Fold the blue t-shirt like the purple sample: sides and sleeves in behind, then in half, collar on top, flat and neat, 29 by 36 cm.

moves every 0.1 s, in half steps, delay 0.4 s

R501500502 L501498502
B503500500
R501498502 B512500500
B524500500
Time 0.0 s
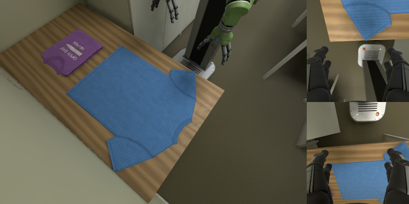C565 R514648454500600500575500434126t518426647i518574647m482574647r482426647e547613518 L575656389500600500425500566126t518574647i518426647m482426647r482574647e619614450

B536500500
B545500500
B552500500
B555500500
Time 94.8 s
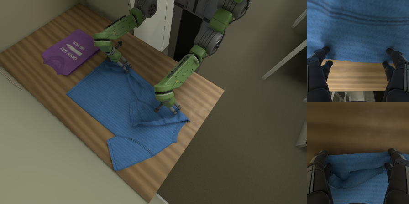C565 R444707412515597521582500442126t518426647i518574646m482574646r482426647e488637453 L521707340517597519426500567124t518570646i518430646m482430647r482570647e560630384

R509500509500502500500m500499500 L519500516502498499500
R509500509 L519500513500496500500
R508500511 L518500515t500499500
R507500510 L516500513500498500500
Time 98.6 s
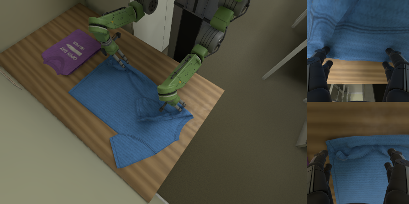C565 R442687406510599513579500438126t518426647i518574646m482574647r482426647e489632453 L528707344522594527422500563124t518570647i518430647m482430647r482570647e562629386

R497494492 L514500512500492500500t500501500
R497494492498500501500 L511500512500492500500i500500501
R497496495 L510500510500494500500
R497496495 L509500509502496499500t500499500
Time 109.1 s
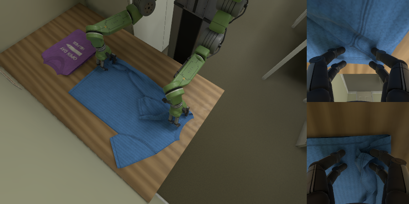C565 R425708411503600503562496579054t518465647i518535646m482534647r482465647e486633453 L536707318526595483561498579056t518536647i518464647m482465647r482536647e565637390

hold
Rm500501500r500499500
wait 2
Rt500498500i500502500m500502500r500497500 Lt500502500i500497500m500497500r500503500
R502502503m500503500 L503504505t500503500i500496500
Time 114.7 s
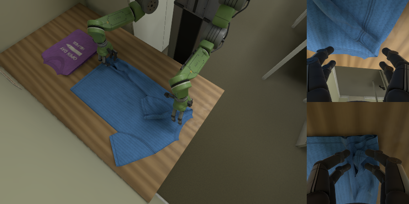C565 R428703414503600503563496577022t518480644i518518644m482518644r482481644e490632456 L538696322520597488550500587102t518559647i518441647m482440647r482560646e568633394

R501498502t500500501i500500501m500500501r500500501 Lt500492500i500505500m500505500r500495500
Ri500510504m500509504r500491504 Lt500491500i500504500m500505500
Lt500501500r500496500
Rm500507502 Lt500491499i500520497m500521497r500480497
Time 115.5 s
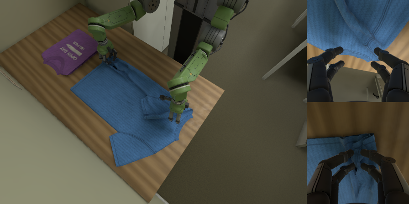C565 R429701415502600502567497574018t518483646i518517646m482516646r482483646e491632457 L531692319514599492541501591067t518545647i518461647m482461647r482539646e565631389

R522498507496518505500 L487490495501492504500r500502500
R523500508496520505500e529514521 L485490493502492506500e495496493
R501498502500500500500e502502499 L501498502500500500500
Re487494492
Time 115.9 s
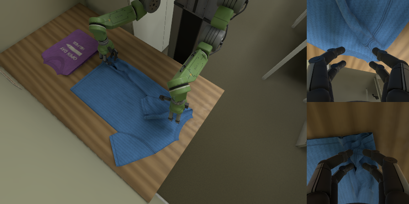C565 R430702416501600501571499571020t518482646i518518647m482518647r482482647e494632459 L530691318512599493538501592061t518539647i518462647m482462647r482538646e564631387

L505502504
hold
hold
hold
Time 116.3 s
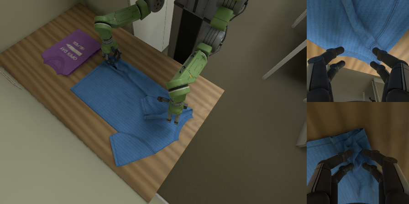C565 R432701416499600500575501567020t518482646i518518647m482518647r482482647e496632459 L529690318511599494536501593061t518539647i518462647m482461647r482539646e563630387

hold
R501500502e501518502 Le500498500
hold
hold
hold
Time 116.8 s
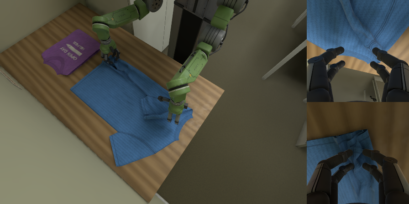C565 R432701416500600500574500567020t518482646i518518647m482518647r482482647e496632460 L529690318512599494536501593061t518539647i518462647m482461647r482539646e563630387

hold
hold
hold
R507498503498506501500 L496496498500498503500
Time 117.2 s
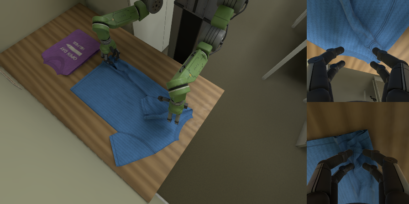C565 R432701416500600500574500567020t518482646i518518647m482518647r482482647e496635460 L529690318512599494536501593061t518539647i518462647m482461647r482539646e563629387

R512500504497510502500 L489494495501494504500
R515500504498514504500 L488492494501492504500
R516500506496518505500e520512515 L487492492501490504500e497496495
R501498502500500500500e502502499 L501498502500500500500
R494498499e490496493
Re491494494
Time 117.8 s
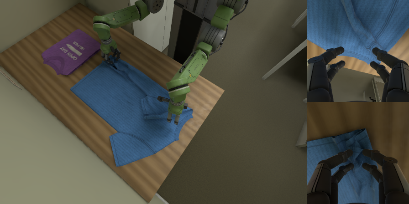C565 R434702416499600499577502563020t518482646i518518647m482518647r482482647e498635461 L527690317510599495534502594061t518539647i518462647m482461647r482539646e563629385

hold
hold
hold
hold
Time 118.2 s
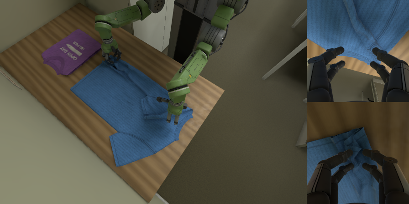C565 R434701416498600499578502562020t518482646i518518647m482518647r482482647e498635461 L527689317510599495533502594061t518539647i518462647m482461647r482539646e563628385

Re500508500
hold
R502500503501502502500 L499498498
R505498504503506505500 L494496495500496503500
R512500506509512509500 L490496493501492504500
R501498502500500500500 L501498502500500500500
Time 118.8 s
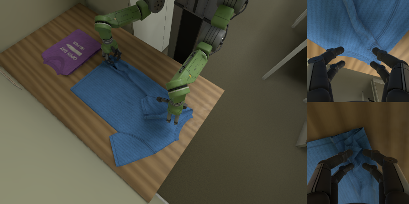C565 R434702416498600499578502562020t518482646i518518647m482518647r482482647e498636461 L527690317510599495533502594061t518539647i518462647m482461647r482539646e563629385

L506500505
hold
hold
hold
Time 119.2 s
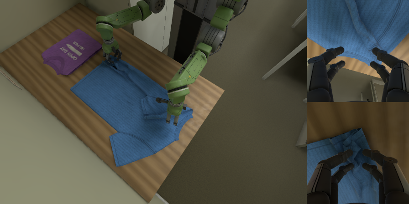C565 R435701417495600502581503559020t518482646i518518647m482518647r482482647e499636463 L526689316508600495530502595061t518539647i518462647m482461647r482539646e562629384

hold
R500500500 L500500500
R498500497 L498500497 B497500500
R494500492 L494498492 B494500500
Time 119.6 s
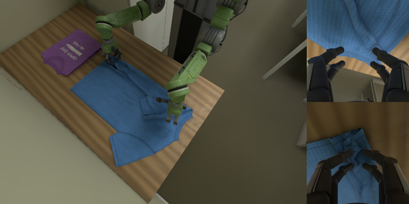C565 R434701417497600500580502561020t518482646i518518647m482518647r482482647e499636462 L526689316509599495532502595061t518539647i518462647m482461647r482539646e562629385

R490498490 L490498490 B491500500
R488498486 L489496488 B490500500
R486498483 L487498485 B488500500
R482498481 L482500481 B486500500
R481500479 L479500478 B485500500
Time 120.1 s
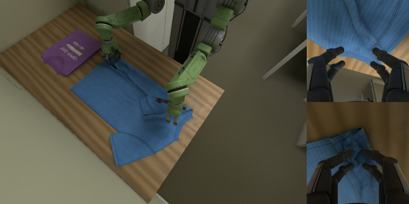C565 R434702416497600500580502561020t518482646i518518647m482518647r482482647e499636462 L526689316509599495532502595061t518539647i518462647m482461647r482539646e562628384

R481498479 L481498479 B484500500
R482498478 L482498478 B484500500
R482498478 L483498480 B485500500
R483498483 L483498483 B487500500
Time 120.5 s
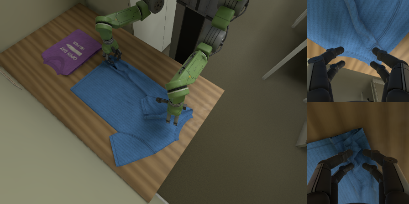C565 R434702417497600500580502561020t518482646i518518647m482518647r482482647e498637463 L526689316509599495532502595061t518539647i518462647m482461647r482539646e563628384

R484500484 L483498483 B488500500
R487500485 L487500485 B489500500
R490500490 L490500490 B492500500
R494498495 L494498495 B495500500
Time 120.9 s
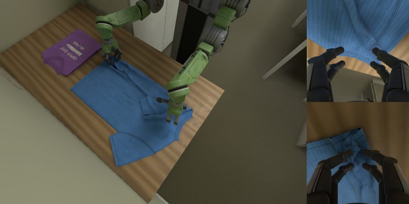C565 R435701417497600500580502561020t518482646i518518647m482518647r482482647e497637464 L527689317509599495532502595061t518539647i518462647m482461647r482539646e563627384

hold
R499500498
hold
hold
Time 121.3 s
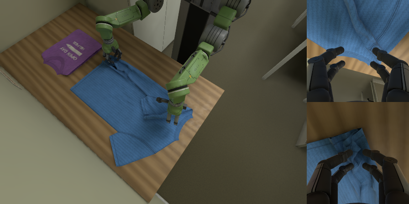C565 R435701417497600500580502561020t518482646i518518647m482518647r482482647e497637465 L527689317509599495532502595061t518539647i518462647m482461647r482539646e564627384

hold
R506498505502504503500 L497496500500498503500
R509498506507510507500 L492494496501494504500
R510498507510514507500 L487494492501492504500
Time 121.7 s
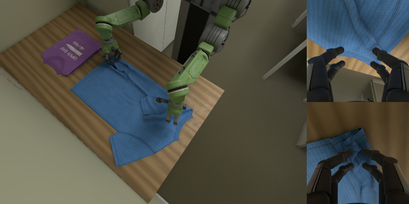C565 R434702417497600500580502561020t518482646i518518647m482518647r482482647e497637465 L526689316509599495532502595061t518539647i518462647m482461647r482539646e564627384

R513498508511514509500 L486494490501492504500
R513498508514516512500 L486492490502490506500
R510498507514518512500 L486492490502490506500
R509500506514518512500 L483490490500490507500
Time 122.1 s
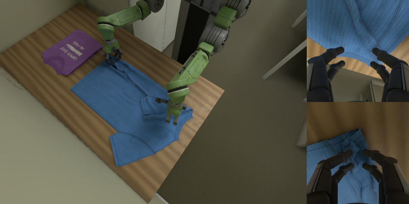C565 R435701417494600504582503557020t518482646i518518647m482518647r482482647e498637465 L525689316508600495529502596061t518539647i518462647m482461647r482539646e564626383

R507502503513516511500 L480492489500490507500
R504506502 L479490488501488509500
R501510502501504502500 L479492488501486509500
R501516502 L479490488501486509500
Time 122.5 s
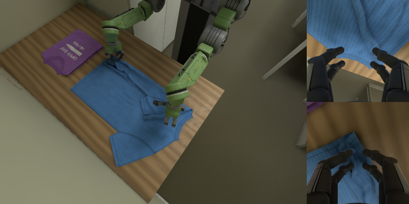C565 R437701419487598514588505547020t518482646i518518647m482518647r482482647e500637466 L522687313504600497523502597061t518539647i518462647m482461647r482539646e562625380

R500518500500500500500 L479490488501486509500
R501518502 L478490486501486509500
R501514502t500497500i500503500m500503500r500497500 L477490485501486509500
R497508500 L475490486503486510500
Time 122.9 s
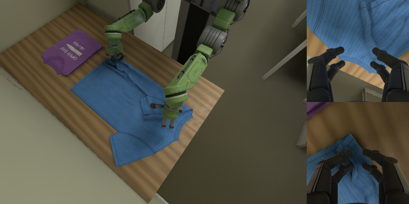C565 R438703419484597519591507542020t518482646i518518647m482518647r482482647e499638465 L517686310498600498514502599061t518539647i518462647m482461647r482539646e560623377

R494502499500500497500m500503500r500497500 L475490486503484510500
R494500499t500496500i500504500m500506500r500495500 L476492487501484509500
R494500499500502497500t500497500i500503500r500496500 L475490486500486510500
R494500499t500494500i500506500m500508500r500494500 L474492487500486510500
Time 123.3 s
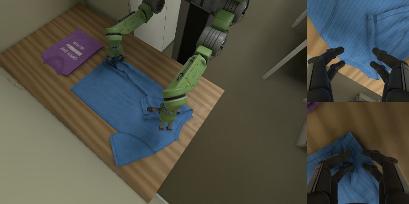C565 R437707419484597519591507542024t518480646i518520647m482520647r482480647e499639464 L511684307491600499502501600061t518539647i518462647m482461647r482539646e558621373

R493500497502500499500t500497500i500503500m500506500r500497500 L472492485497486510500
R494500499502500499500t500494500i500507500m500510500r500493500 L474492487497488510500
R494500499t500497500i500503500m500507500r500497500 L475490486497488510500
R493498497t500493500i500507500m500511500r500493500 L476492487497486507500
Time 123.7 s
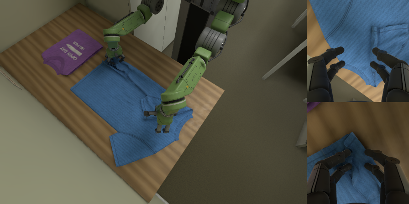C565 R436707419486597520591505541032t518476646i518524647m482525646r482476646e497638463 L505682303485599498491500600061t518539647i518462647m482461647r482539646e556620370

R493498497t500497500i500503500m500507500r500496500 L476492487497486507500
R494500499499500498500t500493500i500507500m500511500r500492500 L476492487499488508500
R494500499t500497500i500503500m500506500r500496500 L476492487499488508500
R494500499502500499500t500493500i500508500m500510500r500492500 L476492487496488508500
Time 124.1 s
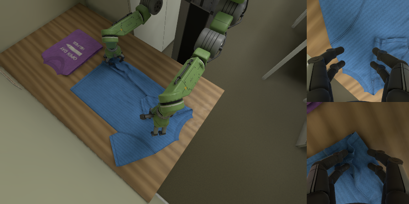C565 R435707418487597521591504541043t518470646i518530647m482533646r482471646e496638461 L500681300479598495481501598061t518539647i518462647m482461647r482539646e555619368

R494500499t500497500i500504500m500505500r500496500 L478494489496488508500
R493498497t500493500i500508500m500509500r500492500 L479494491497488507500
R493498497t500497500i500503500m500504500r500495500 L479494491497490507500
R494500499t500493500i500507500m500508500r500491500 L481494491497490507500
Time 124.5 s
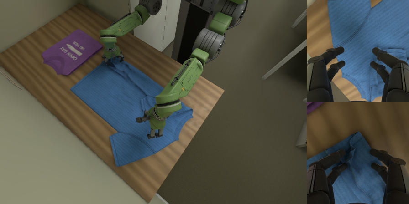C565 R433707418488597521591503541055t518464646i518535647m482541646r482465646e494638460 L494680297475596491472501596061t518539647i518462647m482461647r482539646e553618367

R494500499t500497500i500503500m500504500r500496500 L483494493497490507500
R494500499t500493500i500508500m500508500r500493500 L484494492499490506500
R494500499t500497500i500503500m500503500r500496500 L484496492499492506500
R494500499499502498500t500493500i500508499m500507499r500492500 L485496493499492506500
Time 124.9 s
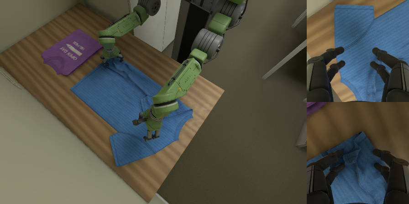C565 R432707417488597521591502541068t518458646i518542647m482548646r482458646e493638459 L490679294471595488465501594061t518539647i518462647m482461647r482539646e552618366

R493498497t500497500i500503500m500503500r500496500 L487496495499492506500
R493498497500500500500t500493500i500508500m500508500r500492500 L488496494498494504500
R494500499m500504500 L489498495498494504500
Rm500500501r500496500
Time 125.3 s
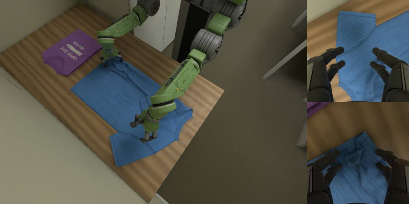C565 R430707416489597521591502541080t518452646i518548647m482554646r482452647e492637458 L486678292468594485458500591061t518539647i518462647m482461647r482539646e550617365

R500498500500500500500m500497501
R501498502m500496501
L501498502
Rm500497500
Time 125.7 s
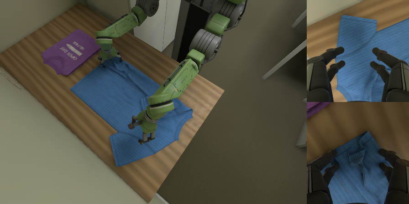C565 R429707416489597521591501541094t518445647i518555647m482559646r482445647e490637457 L484678291467593483455500589061t518539647i518462647m482461647r482539646e550617365

Rm500497500
R500494500
R500484500
R501476502
R502472503m500500499
R501470502500502500500m500501500
